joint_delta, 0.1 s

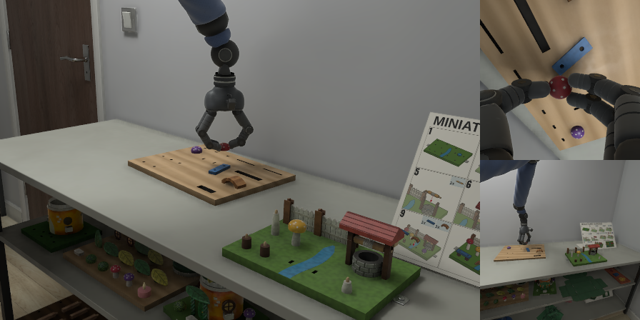R joints -29 128 -7 103 -44 23 -10, 623 -702 72, 0 0 -100, -66 76 0, 23, tips 0 -25 158, 15 20 161, -15 21 161. Torso joints 609. Base. Camera -589 -1388 475, 85 44 -30, 47 -88 2

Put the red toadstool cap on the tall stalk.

R557483441505488504478486t500508496i500492496m500492496
